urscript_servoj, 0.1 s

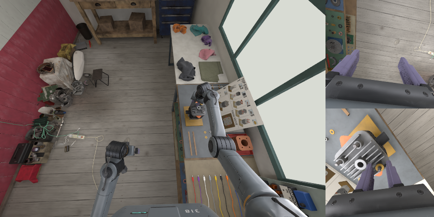R joints 33 4 4 54 -28 -87 52, 603 -272 220, 0 0 -100, 49 87 0, 31. L joints -29 7 -11 135 1 -105 12, 251 200 288, 0 0 -100, 0 100 0, 94. Torso joints 778. Base. Head -2 66. Camera 219 -2 1008, 40 -1 -92, -3 -100 0
servoj([0.5800, 0.0726, 0.0720, 0.9457, -0.4954, -1.5257, 0.9050]) # right
rq_move(170) # right
servoj([-0.5066, 0.1201, -0.1988, 2.3590, 0.0260, -1.8397, 0.2067]) # left
rq_move(0) # left
set_torso([0.778])
set_base([0.000, 0.000, 0.0000])
set_head([-0.0266, 1.1565])

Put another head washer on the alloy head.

servoj([0.5779, 0.0687, 0.0807, 0.9631, -0.5003, -1.5423, 0.9052]) # right
